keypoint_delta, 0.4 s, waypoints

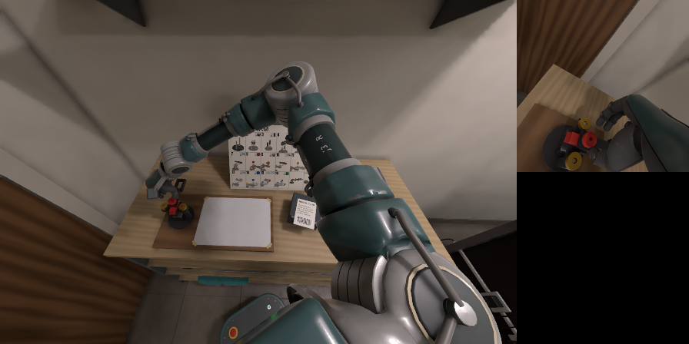R -315 516 325, 1 100 0, -98 0 22, 33, tips 15 23 125, 23 71 125, 6 71 125, -10 40 66, -22 39 60. Base. Head -29 50. Camera 695, 0 77 64, 100 0 0

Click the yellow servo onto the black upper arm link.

R498500500505499499497499501t500500500i500500500m499500500r500500499l500500500 B478461500 E500500
